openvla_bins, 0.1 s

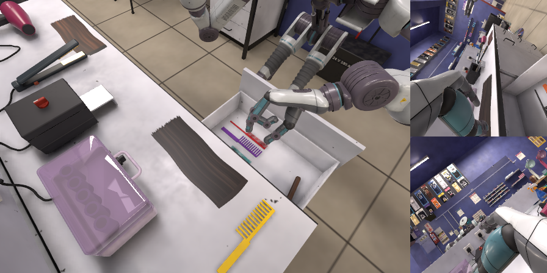R -176 -517 671, 6 92 -39, -95 -7 -32, 119, tips 21 -14 152, 30 130 154, 6 130 155. L 148 -11 578, -47 75 47, 86 52 2, 21, tips 22 -29 154, 22 -87 155, 8 -54 93. Camera 1429, 1 -51 -86

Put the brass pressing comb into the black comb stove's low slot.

128 128 128 128 128 128 255 128 128 128 128 128 128 128 128 128 139 132 134 124 140 122 46 128 128 128 128 128 128 128 128 128
